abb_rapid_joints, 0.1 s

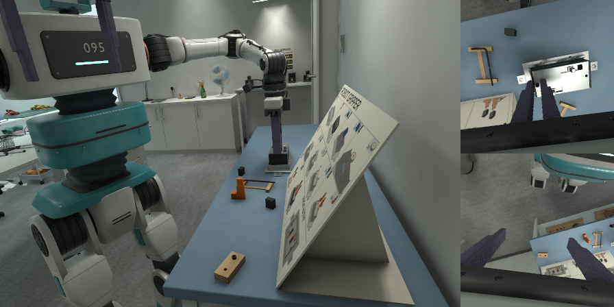R joints 127 36 -84 115 -50 100 -95, 300 -115 363, 0 0 -100, 0 100 0, 128. L joints 101 77 -115 112 87 -76 58, 389 388 73, 0 0 -100, -38 92 0, 14. Torso joints 390. Base. Camera 811 -336 351, -62 72 -32, 78 62 -10
T_ROB_R: MoveAbsJ [126.9,35.6,-84.0,115.2,-50.5,100.4,-94.9], vmax, fine, tool0;
T_ROB_R: g_MoveTo 128.0;
T_ROB_L: MoveAbsJ [101.4,77.0,-114.8,112.3,86.9,-76.2,57.6], vmax, fine, tool0;
T_ROB_L: g_MoveTo 13.9;
Set_torso [390.0];
Set_base [0.0,0.0,0.0];

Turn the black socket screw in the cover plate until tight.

T_ROB_L: MoveAbsJ [102.8,76.7,-116.4,112.3,87.1,-76.0,86.2], vmax, fine, tool0;
Set_base [-0.1,0.0,0.0];
